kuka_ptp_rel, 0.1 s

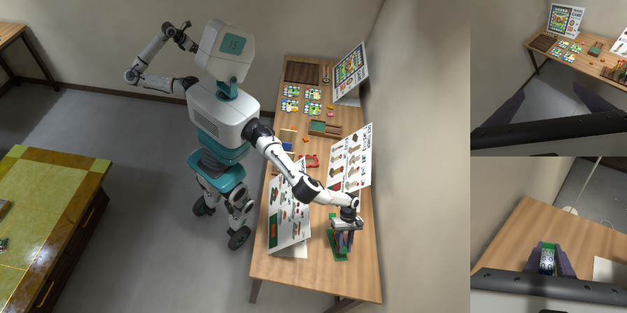R joints 75 111 -114 87 -117 66 122, 66 -770 71, -35 -41 -84, -75 66 0, 31. L joints 92 124 -46 127 -57 82 -2, 296 422 449, 65 -20 -73, -27 -96 2, 128. Torso joints 386. Base. Camera -624 -724 1391, 44 42 -80, 70 -71 0

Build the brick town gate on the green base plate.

R: PTP_REL {A1 -0.18, A2 0.46, A3 0.80, A4 0.71, A5 -0.34, A6 0.76, A7 0.06}
R: GRIP(45.7)
L: PTP_REL {A1 0.11, A2 0.14, A3 -0.36, A4 -0.15, A5 -0.01, A6 -0.07, A7 -0.34}
